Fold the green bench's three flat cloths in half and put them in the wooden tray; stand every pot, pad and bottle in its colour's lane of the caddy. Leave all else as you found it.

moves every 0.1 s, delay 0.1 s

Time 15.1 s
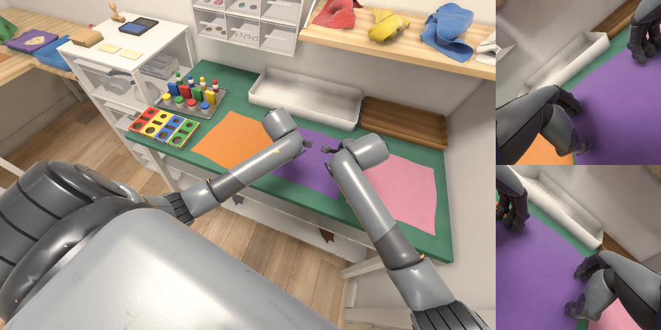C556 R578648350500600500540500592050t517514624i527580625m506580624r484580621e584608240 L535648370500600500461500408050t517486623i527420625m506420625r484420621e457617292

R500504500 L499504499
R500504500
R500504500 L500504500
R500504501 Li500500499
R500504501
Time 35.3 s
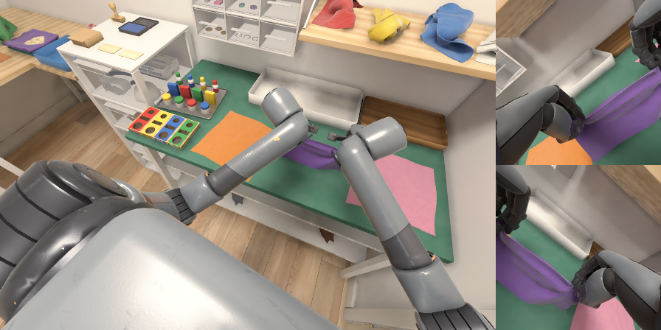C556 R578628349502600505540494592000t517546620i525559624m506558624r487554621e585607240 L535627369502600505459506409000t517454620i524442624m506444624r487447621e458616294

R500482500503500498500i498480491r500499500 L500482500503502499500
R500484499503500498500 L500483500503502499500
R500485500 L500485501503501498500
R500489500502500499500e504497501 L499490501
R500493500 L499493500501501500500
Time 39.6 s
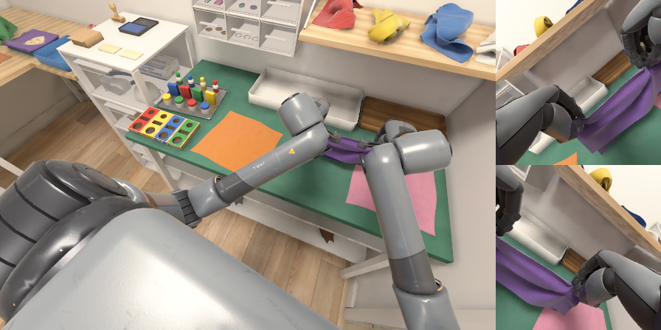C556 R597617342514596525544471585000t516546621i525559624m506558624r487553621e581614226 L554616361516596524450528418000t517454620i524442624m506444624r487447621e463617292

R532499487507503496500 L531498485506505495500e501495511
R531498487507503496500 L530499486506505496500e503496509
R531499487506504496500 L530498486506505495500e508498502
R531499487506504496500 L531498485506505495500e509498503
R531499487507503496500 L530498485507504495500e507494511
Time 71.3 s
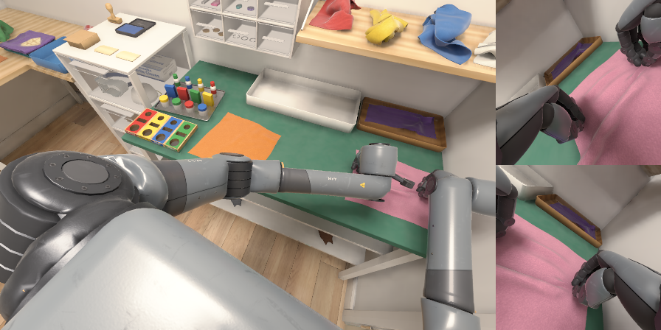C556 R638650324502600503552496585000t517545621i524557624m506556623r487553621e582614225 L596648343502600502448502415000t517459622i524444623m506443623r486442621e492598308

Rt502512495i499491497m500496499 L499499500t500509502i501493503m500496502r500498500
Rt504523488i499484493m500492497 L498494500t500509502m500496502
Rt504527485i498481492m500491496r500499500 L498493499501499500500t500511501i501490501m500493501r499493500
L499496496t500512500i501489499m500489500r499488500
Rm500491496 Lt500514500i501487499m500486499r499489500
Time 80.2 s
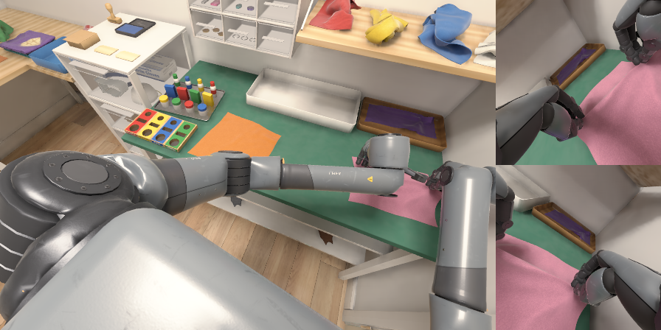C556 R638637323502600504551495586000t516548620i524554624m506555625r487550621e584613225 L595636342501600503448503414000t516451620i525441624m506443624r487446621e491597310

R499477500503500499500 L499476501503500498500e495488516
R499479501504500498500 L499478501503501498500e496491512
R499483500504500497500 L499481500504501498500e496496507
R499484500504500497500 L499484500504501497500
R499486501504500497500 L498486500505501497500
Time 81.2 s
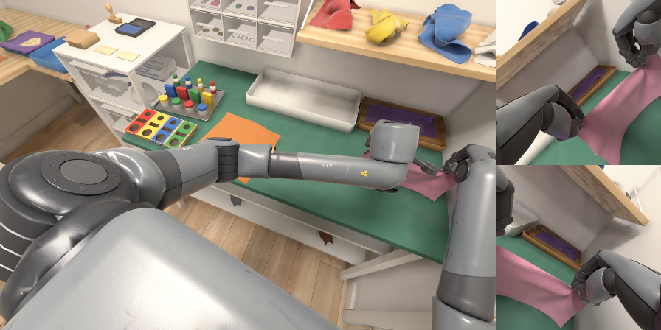C556 R636619326513597522550475583000t516549620i524554624m506556625r487550621e581615223 L593617344514597521446525420000t516451620i525441624m506443624r487446621e483595316

R494493509510501494500 L493494509510502493500
R493494510511502493500 L493495510511503493500
R493496510511502493500e490505492 L493497509510503492500
R494497509510501493500e497503489 L493498508509503493500
R496499507508501495500i498481491m500488494e499502491 L494499506507502495500
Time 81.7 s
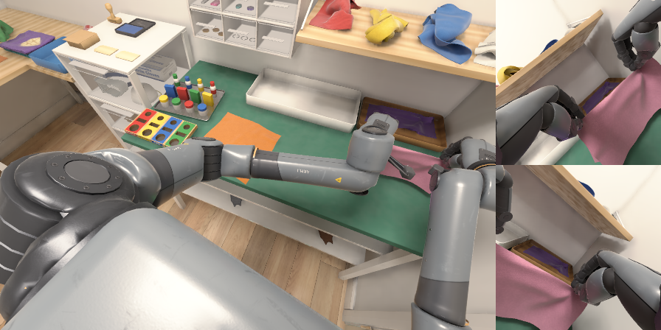C556 R633615332526588540548453574000t516549620i524554624m506556625r487550621e576618219 L590614349528588538448547429000t516451620i525442624m506443624r487446621e473597318

R497501505506501497500e499501494 L497500504505501496500
R498501502 L498500503503501498500
Rr500499500
L500500500
hold
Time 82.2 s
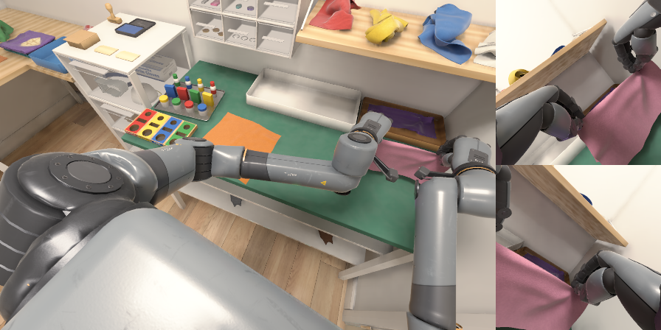C556 R632615334529584545547446570000t516549620i524554624m506556625r487550621e576618217 L589613351533584543448554434000t516451620i525442624m506443624r487446621e470598318

hold
hold
hold
hold
hold
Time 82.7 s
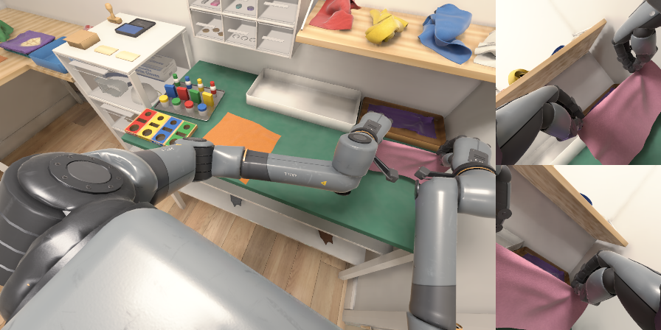C556 R632615334529584545547446570000t516549620i524554624m506556625r487549621e576618218 L589614351533584543448554434000t516451620i525442624m506443624r487446621e470598318

hold
hold
hold
hold
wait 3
B502500500
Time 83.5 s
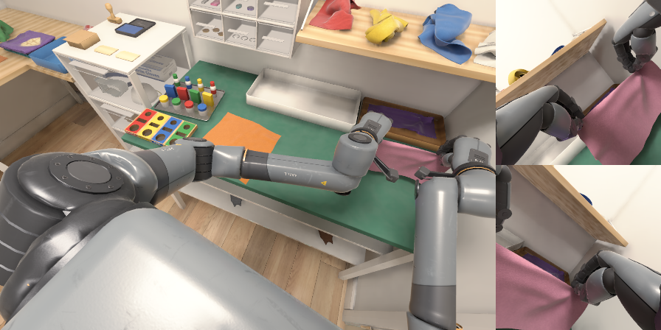C556 R632615334529584545547446570000t516549620i524554624m506556625r487549621e576618218 L589614351533584543448554434000t516451620i525442624m506443624r487446621e470598318

B511500499
B525500497
B540500496
B550500495
B556500494
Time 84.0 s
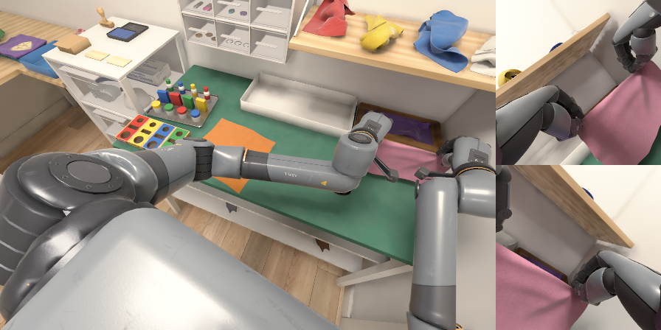C556 R632615334529584545547446570000t516549620i524554624m506556625r487549621e576618218 L589613351533584543448554434000t516451620i525442624m506443624r487446621e470598318

B557500494
B555500494
B548500495
B538500496
B524500497
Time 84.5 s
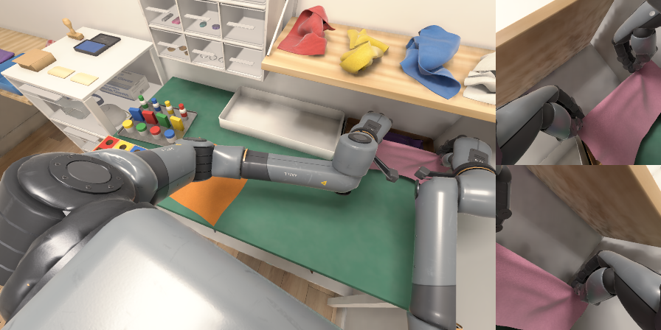C556 R632616334529584545547446570000t516549620i524554624m506556625r487549621e575618217 L588614351532584543448554433000t516451620i525442624m506443624r487446621e470598317

B510500499
hold
hold
hold
hold
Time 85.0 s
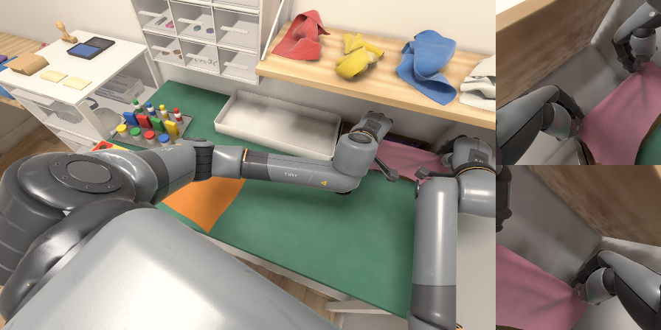C556 R632615334529584545547446570000t516549620i524554624m506556625r487549621e576618218 L589613351533584543448554434000t516451620i525442624m506443624r487446621e471598319

hold
hold
hold
hold
hold
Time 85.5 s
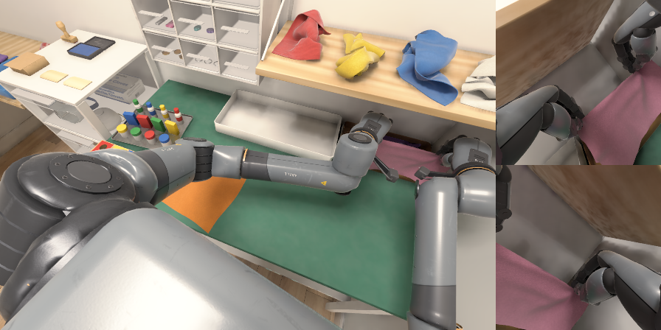C556 R632615334529584545547446570000t516549620i524554624m506556625r487549621e576618218 L589614351533584543448554434000t516451620i525442624m506443624r487446621e470598318

hold
hold
hold
hold
hold
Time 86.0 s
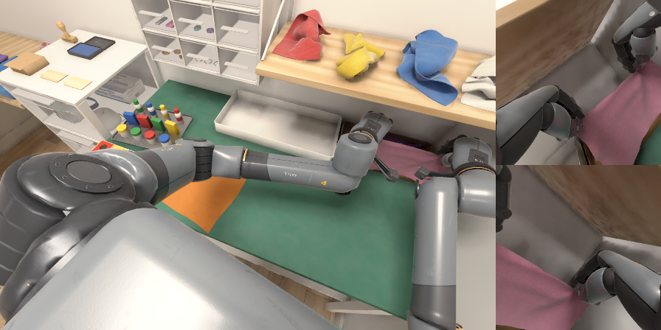C556 R632615334529584545547446570000t516549620i524554624m506556625r487549621e576618218 L589614351533584543448554434000t516451620i525442624m506443624r487446621e470598318

hold
R501500502 L501500502
R502500505 L502500505
R504500509 L504499509501500499500
R506500512500500499500 L505500511
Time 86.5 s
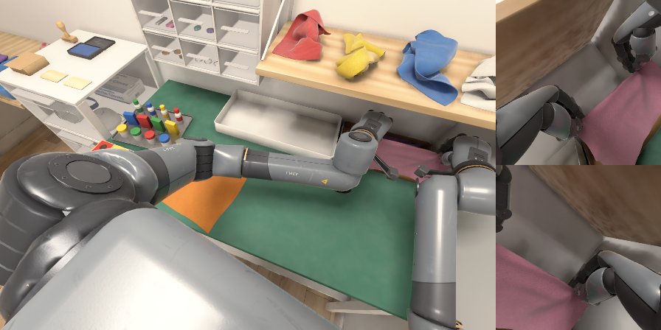C556 R633615336529584545547446570000t516549620i524554624m506556625r487549621e576618220 L590613353533584543448555434000t516451620i525442624m506443624r487446621e471597319

R506499513 L505500512501499499500
R506500513 L505500513
R506501512 L506501512500500499500
R506503511 L505503511
R505505510 L504506510
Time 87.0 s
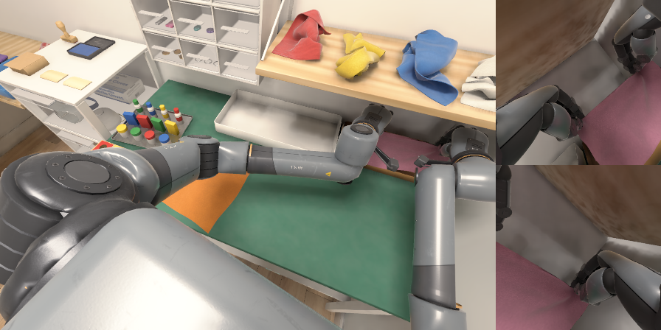C556 R636616343530584545546446570000t516549620i524554624m506556625r487549621e578615226 L593614360534583544450556434000t516451620i525442624m506443624r487446621e474596319

R504508510499500501500 L504508509499500501500
R504511509 L504511509
R505514509499500501500e506496504 L504513509
R504515508499500501500e508496504 L504515508499500501500
R504516508498500501500e508495504 L504516508
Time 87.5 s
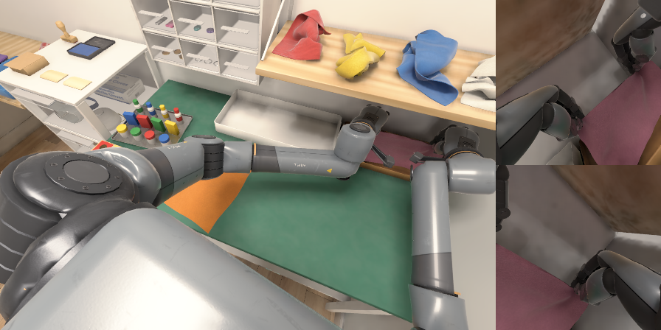C556 R638622348528585544547448571000t516549620i524554624m506556625r487549621e581613230 L595621365532584543449554433000t516451620i525442624m506443624r487446621e477596318

R504516508e505496506 L504516508499500501500
R504515509499500500500e502496508 L503516509498500501500
R503514509499500501500 L503514509
R504512510 L504512509m500511495
R504512510 L504512510499500501500
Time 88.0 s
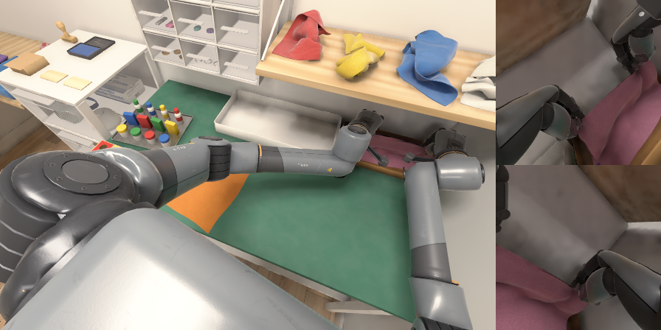C556 R640631353527587542548450572000t516550620i524554624m506556625r487549621e582611234 L597629370531586541448551432000t516451620i525442624m506443624r487446621e481596317

R504512510499500500500 L504512510
R504512510e505494509 L504511510
R504511510499500501500e509493508 L503512510499500501500
R504511509e506493509 L504511510
R504511510 L504511510
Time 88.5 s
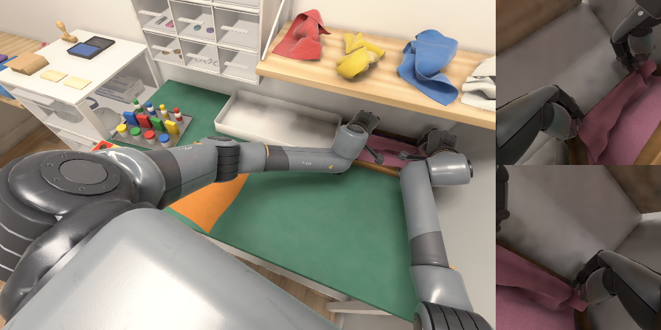C556 R643637359526588540548452573000t516550620i524554624m506556625r487549621e584607240 L599636376530587539447549431000t516451620i525442624m506443624r487446621e486594316

R504511510 L504511510499500500500
R504511510499500500500e502491513 L504511510
R504510510e505490512 L504510510499500501500
R504509508e503491511 L503509508
R503507506 L502507506
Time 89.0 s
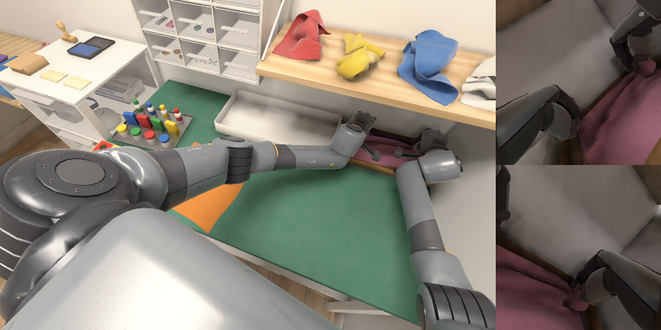C556 R645643364526588539548453574000t516550620i524554624m506556625r487549621e585603247 L601642381529588537446547430000t516451620i525442624m506443624r487446621e493592314

R501504505500500501500 L501504504
hold
R500500500
L500500500
hold
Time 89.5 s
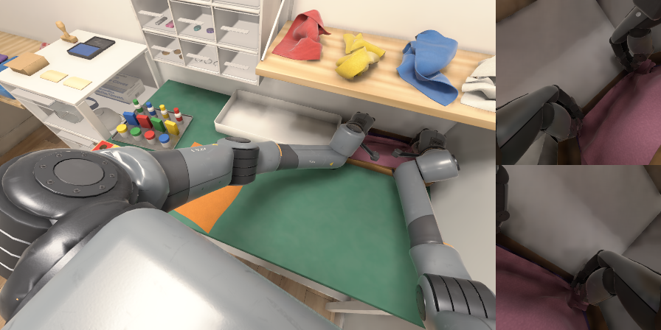C556 R645645365525588539549453574000t516550620i524554624m506556625r487549621e585602249 L602643382529588538447547430000t516451620i525442624m506443624r487446621e495591313

hold
R500499500 L500498501
R500497501 L500495501
R501496501 L500492501
R501495501 L501491502
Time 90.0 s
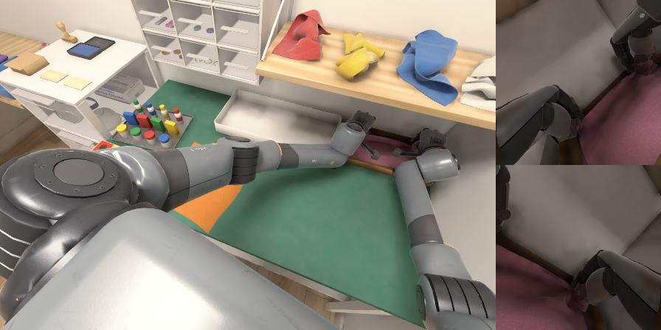C556 R645644366525588539549453574000t516550620i524554624m506556625r487549621e585601249 L602641383529588538447547430000t516451620i525442624m506443624r487446621e494591313

R500494501 L502489502499499500500
R500492502 L501488503
R501492502 L501487503e498494507
R501493502500500499500 L501487503
R500494502 L501488503
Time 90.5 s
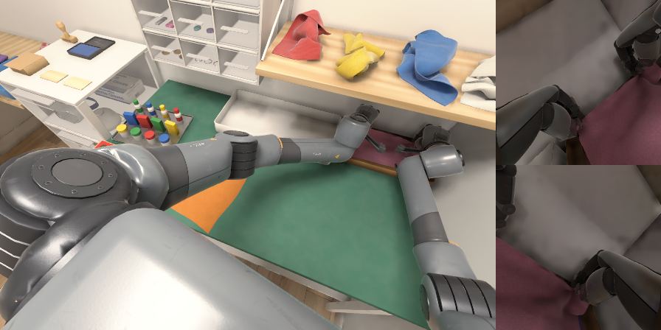C556 R646640367526588539548453574000t516550620i524554624m506556625r487549621e586601249 L603635384528588537447547429000t516451620i525442624m506443624r487446621e494589316

R500494501 L501490502500499501500
R501495501 L500492502
R501497501 L500494501
L500497501
hold
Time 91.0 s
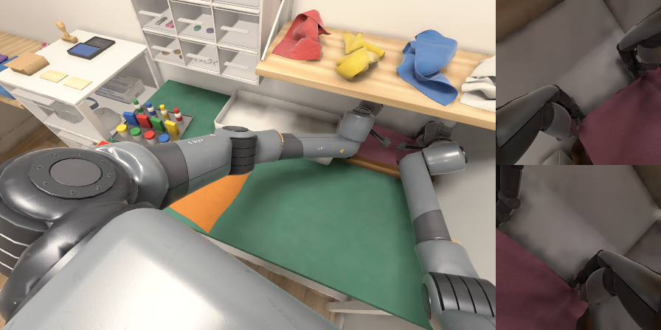C556 R646638367526588539548453574000t516550620i524554624m506556625r487549621e586600249 L603631385527589537447546429000t516450620i525442624m506443624r487446621e494587317

hold
hold
R500497499 L499499500501500499500
R499493499501500499500 L499497499
R499490499502500499500 L499495499502500498500
R500487499503501499500 L499492498503500498500
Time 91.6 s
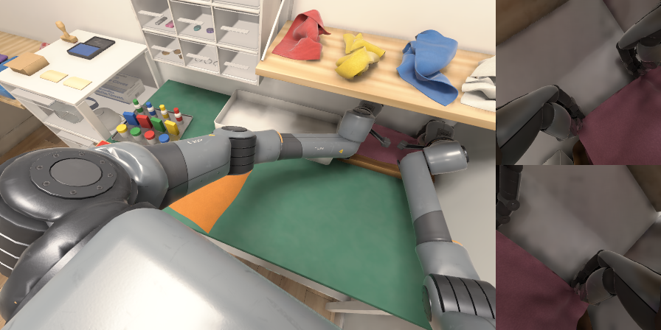C556 R646635367527587541548451573000t516550620i524554624m506556625r487549621e587601248 L603630385529587539448548429000t516451620i525442624m506443624r487446621e493588317

R500485498503501498500 L498491497503501498500
R499483498503500498500 L498490497504501497500
R500482499504500498500 L498489498504501497500
R500483499504500497500 L499488498504501497500
R499483498504500497500 L499487498504501497500
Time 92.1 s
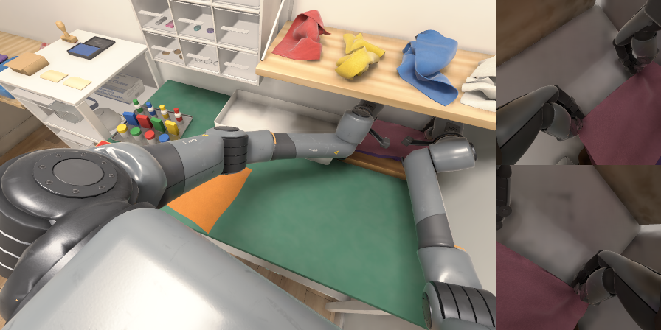C556 R646626367531583546546445569000t516550620i524554624m506556625r487549621e587603246 L602624384534583544450556434000t516451620i525442624m506443624r487446621e488589319

R500483498504500497500 L499487499504501497500
R500482498504500497500 L499485498503501497500
R499483498504500498500 L499484498503501497500
R499485498504500498500 L498484499504501497500
R499486499503500497500 L499485499504502497500e493497506
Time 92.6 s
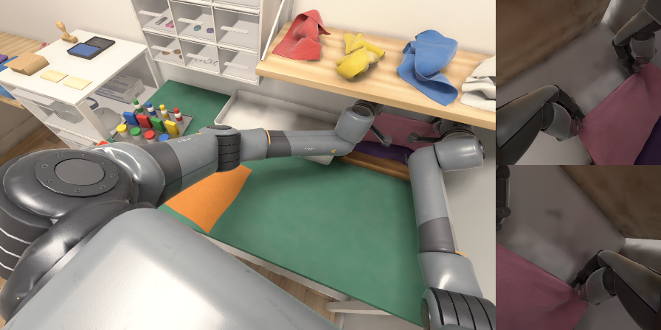C556 R645617366534578552543437565000t516550620i524554624m506556625r487549621e586605243 L602616383539578549452563439000t516451620i525442624m506443624r487446621e485590320

R499489499503500498500 L500488499
R500492499502500499500 L499491500502501498500
hold
hold
hold
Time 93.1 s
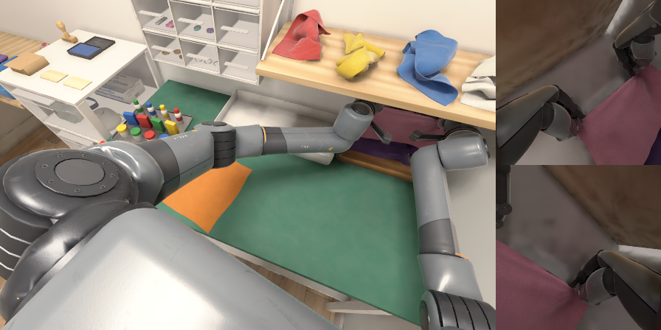C556 R645613366536576554542435563000t516549620i524554624m506556625r487549621e586605243 L602612383542575551452566442000t516451620i525442624m506443624r487446621e483589322

hold
hold
hold
hold
hold
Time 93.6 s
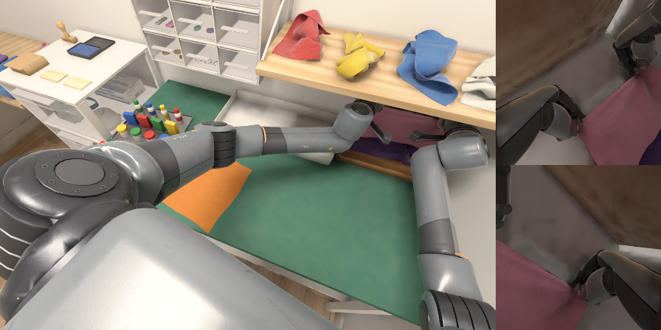C556 R645613366536576554542435563000t516549620i524554624m506556625r487549621e586605243 L602612383542575551452566442000t516451620i525442624m506443624r487446621e483589322

hold
hold
hold
hold
hold
hold
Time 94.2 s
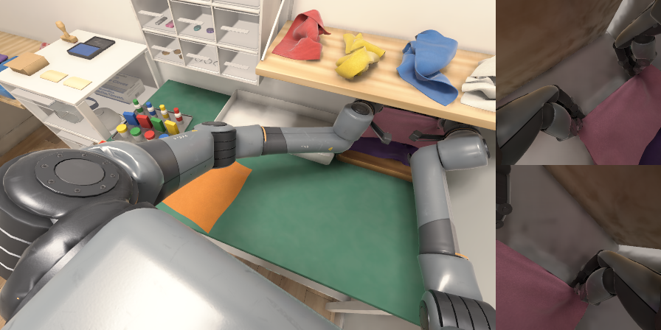C556 R645613366536576554542435563000t516550620i524554624m506556625r487549621e586605243 L602612383542575551452566442000t516451620i525442624m506443624r487446621e483589322

hold
hold
B496500500
B484500501
L499498499500500500500 B470500503
B457500504
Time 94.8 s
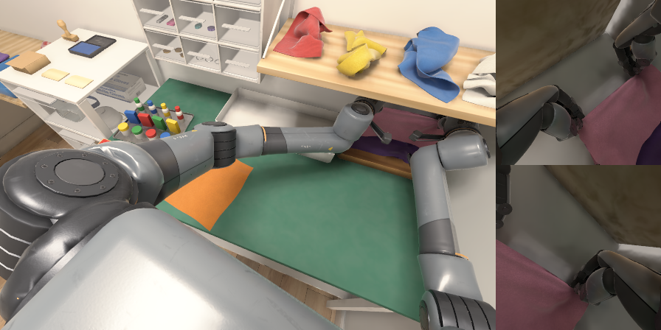C557 R645615365536576554542435564000t516549620i524554624m506556625r487549621e585605241 L601613382542576550452565442000t516451620i525442624m506443624r487446621e482589320

B448500505
B442500506
B442499506
B447499506
B455500503
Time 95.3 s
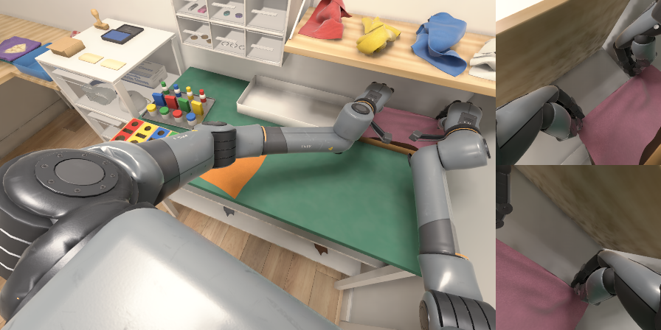C556 R645613366536576555542435563000t516549620i524554624m506556625r487549621e586605243 L602611383542575551452566442000t516451620i525442624m506443624r487446621e483589322

B467500501
B481500501
hold
hold
hold
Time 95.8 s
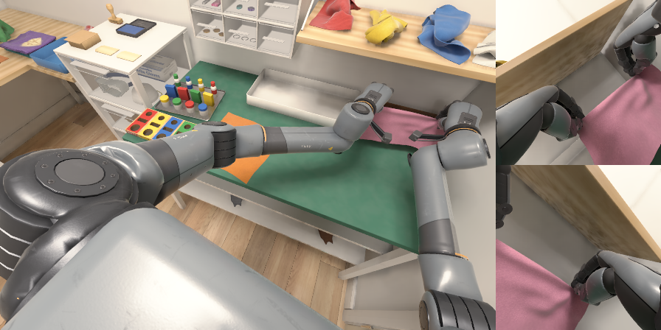C556 R645613366536576554542435563000t516549620i524554624m506556625r487549621e586605243 L602612383542575551452566442000t516451620i525442624m506443624r487446621e483589322

hold
hold
hold
hold
hold
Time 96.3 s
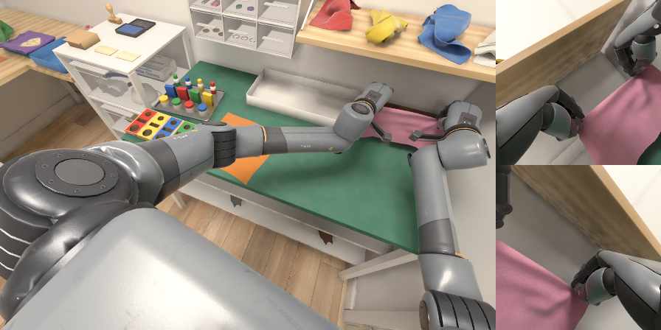C556 R645613366536576554542435563000t516549620i524554624m506556625r487549621e586605243 L602612383542575551452566442000t516451620i525442624m506443624r487446621e483589322

hold
hold
hold
hold
hold
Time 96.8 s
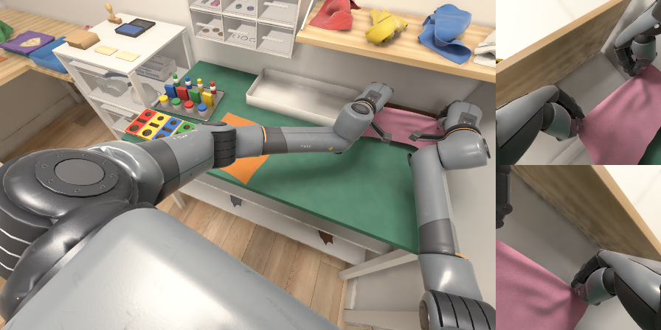C556 R645613366536576554542435563000t516549620i524554624m506556625r487549621e586605243 L602612383542575551452566442000t516451620i525442624m506443624r487446621e483589322

hold
hold
hold
hold
hold
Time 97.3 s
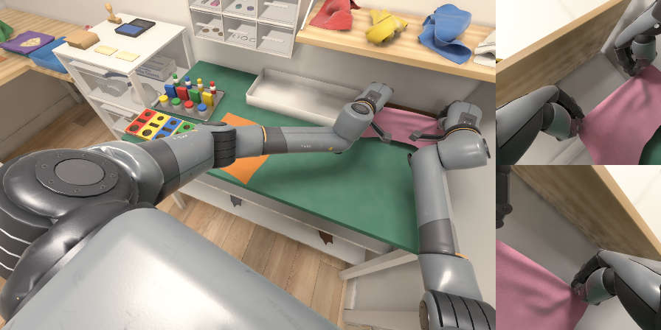C556 R645613366536576554542435563000t516549620i524554624m506556625r487549621e586605243 L602612383542575551452566442000t516451620i525442624m506443624r487446621e483589322

hold
hold
hold
hold
hold
